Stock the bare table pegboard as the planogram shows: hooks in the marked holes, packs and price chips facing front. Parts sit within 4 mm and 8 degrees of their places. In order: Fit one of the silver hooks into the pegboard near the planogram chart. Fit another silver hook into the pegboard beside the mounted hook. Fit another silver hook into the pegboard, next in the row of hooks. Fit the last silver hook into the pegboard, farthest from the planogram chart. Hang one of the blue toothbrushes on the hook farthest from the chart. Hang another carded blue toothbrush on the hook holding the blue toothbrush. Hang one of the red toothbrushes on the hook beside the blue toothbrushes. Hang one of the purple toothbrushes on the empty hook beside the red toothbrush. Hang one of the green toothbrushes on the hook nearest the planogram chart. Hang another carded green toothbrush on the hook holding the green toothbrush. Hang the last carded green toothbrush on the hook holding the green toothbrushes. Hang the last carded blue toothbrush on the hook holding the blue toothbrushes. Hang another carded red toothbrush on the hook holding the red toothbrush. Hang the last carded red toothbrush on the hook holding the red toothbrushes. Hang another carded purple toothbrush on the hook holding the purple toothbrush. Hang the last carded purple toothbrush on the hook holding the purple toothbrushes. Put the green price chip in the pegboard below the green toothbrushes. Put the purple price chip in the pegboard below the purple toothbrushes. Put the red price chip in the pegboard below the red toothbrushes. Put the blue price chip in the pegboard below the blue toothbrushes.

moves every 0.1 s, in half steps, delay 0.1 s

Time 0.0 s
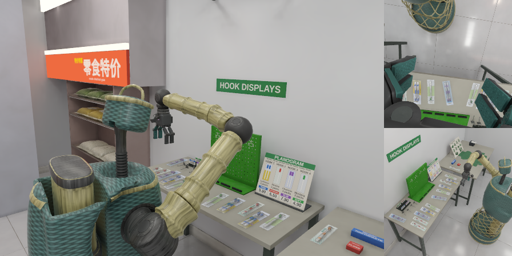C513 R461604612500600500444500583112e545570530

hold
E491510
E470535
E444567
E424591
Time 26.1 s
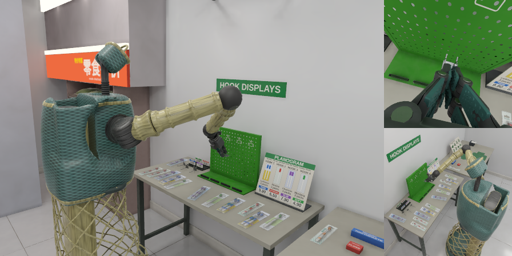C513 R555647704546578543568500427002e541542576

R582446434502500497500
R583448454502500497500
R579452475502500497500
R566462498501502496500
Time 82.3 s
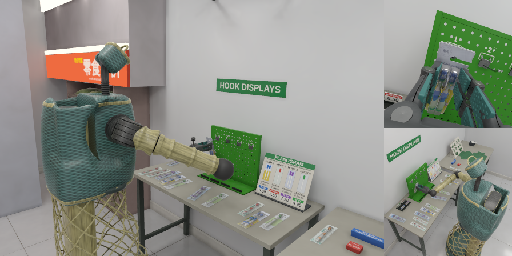C513 R530646743575499567567500425034e540637598

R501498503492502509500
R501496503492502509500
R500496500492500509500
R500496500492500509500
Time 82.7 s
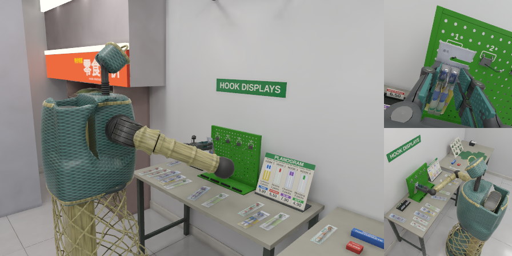C513 R530646744575508566566499425034e541635598

R502496501492500509500
R504498505496500507500
R507498507498500503500
R511500509499500502500
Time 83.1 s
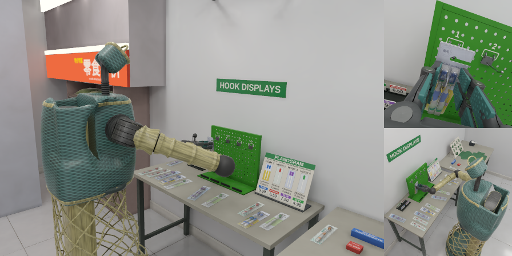C513 R531645745574514566566500425034e541633599

R511502512
R514506514
R518506517
R523504523
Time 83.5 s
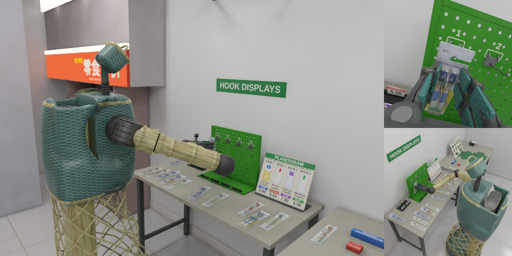C513 R534646748574514566566500425034e541633601

R528502526
R525502524
R518500517
R509498508
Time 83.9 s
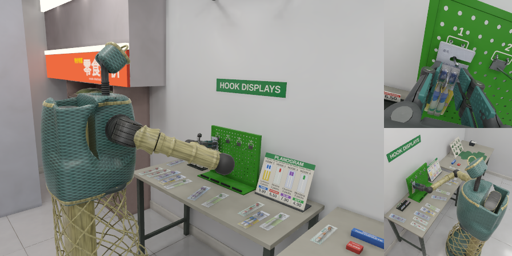C513 R539647752574514565566500425034e541632603

hold
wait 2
R500500500
R502502501501500498500
R502502504503500495500
